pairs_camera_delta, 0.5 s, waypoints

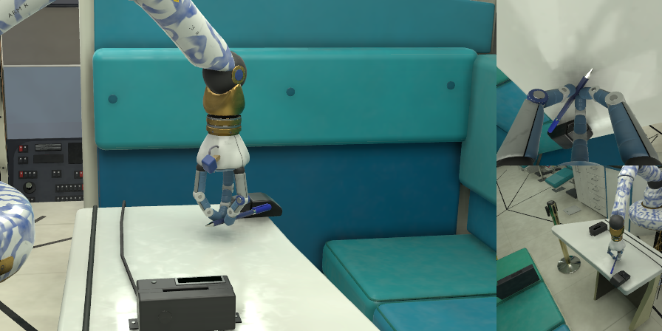R -45 87 1448, -2 97 25, -73 -19 66, 5, tips 0 -15 146, 6 6 144, -6 6 145. Camera 486, 2 -97 -25

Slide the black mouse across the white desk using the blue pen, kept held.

position x=-17 y=-74 z=+51 rotation rx=-0.5 ry=+13.6 rz=+3.6 grip=-5 thumb thumb_x=+0 thumb_y=+17 thumb_z=-9 index index_x=-11 index_y=-12 index_z=-8 middle middle_x=+13 middle_y=-14 middle_z=-10
